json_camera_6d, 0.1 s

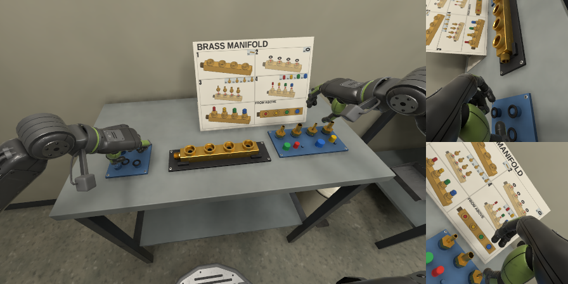R 313 -92 519, 8 39 92, -39 -84 39, 44, tips 15 17 124, 24 76 125, 6 77 125, -10 41 66, -21 39 60. L -240 41 521, -20 42 88, -82 42 -39, 21, tips 17 -22 106, 17 -72 108, 6 -44 74, -10 -40 66, -22 -39 60. Base. Head -7 47. Camera 1346, 0 -68 -74
{"right": {"position": [0.313, -0.092, 0.519], "rotation": [-0.919, 0.384, -0.088, -0.387, -0.837, 0.388], "gripper": 0.044, "thumb": [0.015, 0.017, 0.124], "index": [0.024, 0.076, 0.125], "middle": [0.006, 0.077, 0.125], "ring": [-0.010, 0.041, 0.066], "little": [-0.021, 0.039, 0.060]}, "left": {"position": [-0.240, 0.041, 0.521], "rotation": [0.538, 0.802, -0.261, -0.818, 0.421, -0.392], "gripper": 0.021, "thumb": [0.017, -0.022, 0.106], "index": [0.017, -0.072, 0.108], "middle": [0.006, -0.044, 0.074], "ring": [-0.010, -0.040, 0.066], "little": [-0.022, -0.039, 0.060]}, "base": [0.000, 0.000, 0.000], "head": [-0.122, 0.826]}

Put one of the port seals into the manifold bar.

{"right": {"position": [0.313, -0.092, 0.519], "rotation": [-0.919, 0.384, -0.088, -0.387, -0.837, 0.388], "gripper": 0.045, "thumb": [0.015, 0.017, 0.124], "index": [0.024, 0.076, 0.125], "middle": [0.006, 0.077, 0.125], "ring": [-0.010, 0.040, 0.066], "little": [-0.021, 0.039, 0.060]}, "left": {"position": [-0.239, 0.052, 0.535], "rotation": [0.538, 0.801, -0.262, -0.818, 0.420, -0.392], "gripper": 0.022, "thumb": [0.017, -0.021, 0.106], "index": [0.017, -0.073, 0.108], "middle": [0.006, -0.043, 0.074], "ring": [-0.010, -0.040, 0.065], "little": [-0.022, -0.039, 0.060]}, "base": [0.000, 0.000, 0.000], "head": [-0.123, 0.825]}
